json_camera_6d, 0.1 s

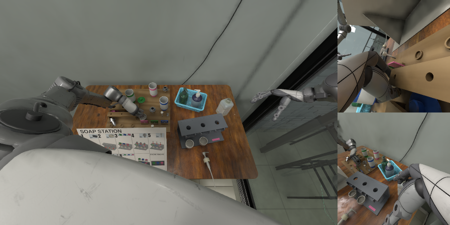R 454 -15 651, -48 70 53, -43 -71 56, 104, tips 9 -10 133, 25 112 135, 6 113 135, -11 113 131. L -196 15 948, 46 33 82, -64 -51 57, 8, tips 16 -34 134, 16 -68 136, 7 -47 80, -11 -43 71. Base. Head 22 58. Camera 847, 0 -53 -85
{"right": {"position": [0.454, -0.015, 0.651], "rotation": [-0.767, -0.041, -0.641, -0.427, -0.712, 0.557], "gripper": 0.104, "thumb": [0.009, -0.010, 0.133], "index": [0.025, 0.112, 0.135], "middle": [0.006, 0.113, 0.135], "ring": [-0.011, 0.113, 0.131]}, "left": {"position": [-0.196, 0.015, 0.948], "rotation": [-0.610, 0.792, 0.025, -0.645, -0.514, 0.565], "gripper": 0.008, "thumb": [0.016, -0.034, 0.134], "index": [0.016, -0.068, 0.136], "middle": [0.007, -0.047, 0.080], "ring": [-0.011, -0.043, 0.071]}, "base": [0.000, 0.000, 0.000], "head": [0.382, 1.014]}

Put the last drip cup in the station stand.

{"right": {"position": [0.454, -0.015, 0.652], "rotation": [-0.766, -0.042, -0.642, -0.427, -0.713, 0.556], "gripper": 0.104, "thumb": [0.009, -0.010, 0.133], "index": [0.025, 0.112, 0.135], "middle": [0.007, 0.113, 0.135], "ring": [-0.011, 0.113, 0.131]}, "left": {"position": [-0.196, 0.014, 0.948], "rotation": [-0.610, 0.792, 0.024, -0.647, -0.516, 0.562], "gripper": 0.007, "thumb": [0.016, -0.034, 0.134], "index": [0.016, -0.065, 0.136], "middle": [0.007, -0.047, 0.080], "ring": [-0.011, -0.043, 0.071]}, "base": [0.000, 0.000, 0.000], "head": [0.381, 1.014]}
